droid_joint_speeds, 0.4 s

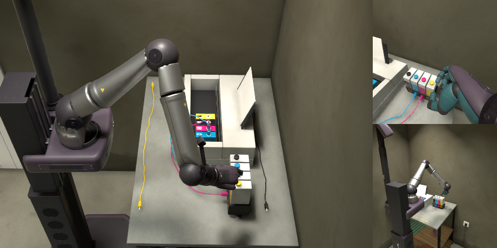R joints -4 55 -46 104 -77 -70 92, 545 -96 247, -1 50 -86, 100 1 0, 14, tips 17 27 106, 17 68 108, 6 43 74, -10 40 66, -21 39 59. Torso joints 844. Base. Camera 408 -986 1448, 1 69 -73, 100 -1 0

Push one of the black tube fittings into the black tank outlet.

[0.08, 0.17, 0.08, -0.17, 0.09, 0.03, 0.01, 0.85, 0.000, 0.000, 0.000, 0.000, 0.000, 0.000, 0.000, 0.000, 0.000, 0.000, 0.000, 0.000, 0.000, 0.000, 0.000, 0.000, 0.000, 0.000, 0.000]
